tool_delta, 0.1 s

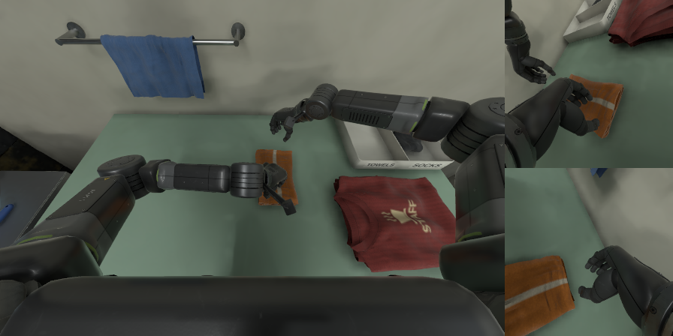R 107 476 467, 0 100 0, -65 0 76, 40, tips 15 19 124, 21 74 126, 4 74 126, -13 75 122, -28 76 110. L 69 505 247, 1 100 1, -65 2 -76, 42, tips 15 -18 124, 21 -75 125, 4 -75 125, -13 -75 122, -28 -77 109. Base. Head 0 54. Camera 575, 0 84 55, 100 0 0

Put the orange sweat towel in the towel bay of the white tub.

R496505497499499511501t500500500i500499500m500500500r500501500l500500500 L502493507501499486501t500501500i500500500m500500500r500498500l500499500 B500500500 E500500
